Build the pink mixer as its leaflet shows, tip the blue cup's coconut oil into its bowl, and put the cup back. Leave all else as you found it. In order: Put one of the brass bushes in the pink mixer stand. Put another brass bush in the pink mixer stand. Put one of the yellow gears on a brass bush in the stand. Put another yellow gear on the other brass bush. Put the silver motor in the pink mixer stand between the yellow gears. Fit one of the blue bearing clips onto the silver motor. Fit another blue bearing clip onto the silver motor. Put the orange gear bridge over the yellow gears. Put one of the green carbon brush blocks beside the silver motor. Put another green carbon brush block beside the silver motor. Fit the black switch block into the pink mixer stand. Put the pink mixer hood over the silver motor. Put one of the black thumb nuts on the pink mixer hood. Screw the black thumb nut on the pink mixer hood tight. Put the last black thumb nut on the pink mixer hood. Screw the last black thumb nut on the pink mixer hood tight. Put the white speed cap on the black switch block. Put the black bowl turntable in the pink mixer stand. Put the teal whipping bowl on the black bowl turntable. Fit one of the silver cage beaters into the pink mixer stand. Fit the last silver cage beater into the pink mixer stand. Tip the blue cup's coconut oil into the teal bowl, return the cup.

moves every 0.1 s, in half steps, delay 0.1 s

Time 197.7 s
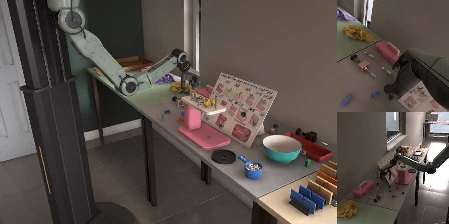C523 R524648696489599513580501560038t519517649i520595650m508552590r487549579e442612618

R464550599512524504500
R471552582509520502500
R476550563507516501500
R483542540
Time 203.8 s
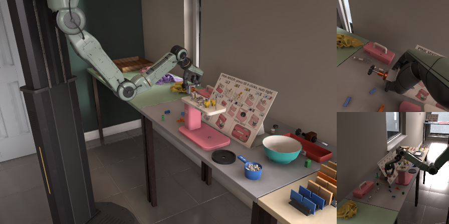C523 R530634672486596523589502545022t519528648i520585650m508554576r487551568e444616604

R529460413
R529462413499500502500
R530466411
R530466411
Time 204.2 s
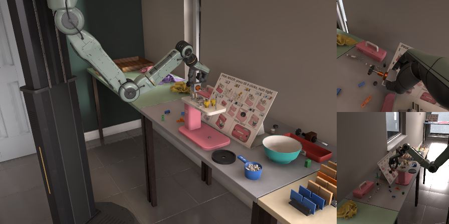C523 R536626652486596523589502545022t519528648i520585650m508554576r487551568e449614597

R528468410499498502500
R525470410
R521472409
R514476412501498498500
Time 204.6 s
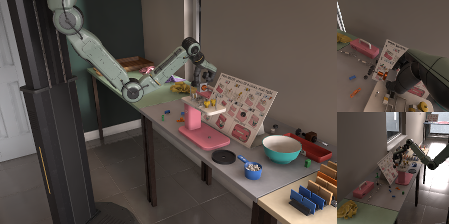C523 R542619632485596523589503546022t519528648i520585650m508554576r487551568e455612589

R500484426
R488490442501498496500
R476502460499496494500
R467514477501496496500
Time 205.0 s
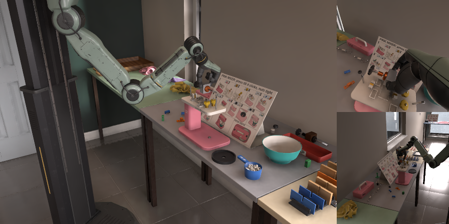C523 R542617617488596524588500547022t519528648i520585650m508554576r487551568e453613582

R474524487
R484528495501500498500
R493518499
R498504499
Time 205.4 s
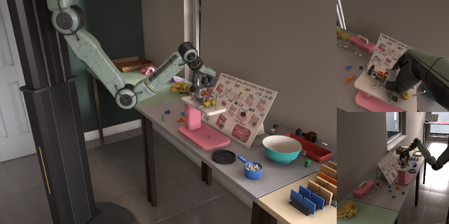C523 R537623615490596524588497548022t519528648i520585650m508554576r487551568e447617581

hold
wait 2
R500498500
R499498502
R498498503
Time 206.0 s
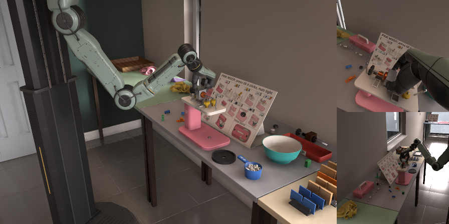C523 R537623615490596524588497548022t519528648i520585650m508554576r487551568e447617581

hold
hold
hold
R501498498499500502500
R501500498499502504500
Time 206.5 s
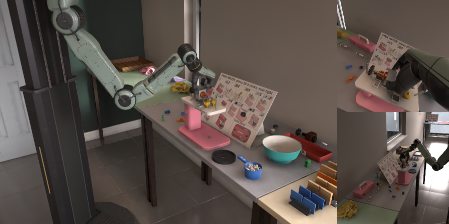C523 R537623615489597524588498548022t519528648i520585650m508554576r487551568e447617582

R501502498501502506500
R504502498501502506500
R504500498501502506500
R501502498
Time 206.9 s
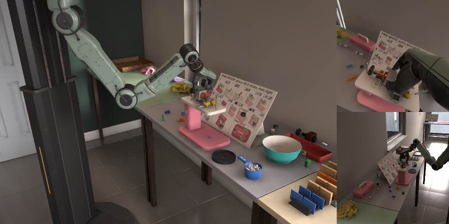C523 R537624615485596524588502547022t519528648i520585650m508554576r487551568e449616582

R498502499
R497502500
R500502500
R500504500
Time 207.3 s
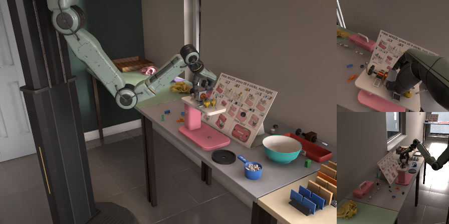C523 R537625615485596524588502547022t519528648i520585650m508554576r487551568e449616582

R500504500
R500506500
R498506499
R498506499
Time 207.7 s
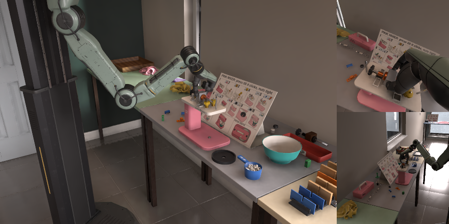C523 R537627615485596524588502547022t519528648i520585650m508554576r487551568e448617582

R498504499
R498502499
R500500500
hold
R498500499
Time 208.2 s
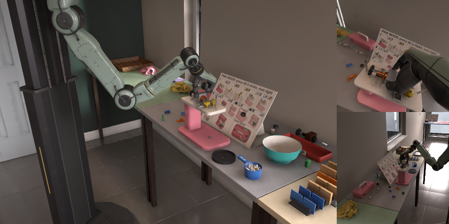C523 R537628615485596524588502547022t519528648i520585650m508554576r487551568e447617582

R500500500t504525493
hold
R500502500t502513497i502487497
Rt499500500i500500501
Rt499500500i500501500
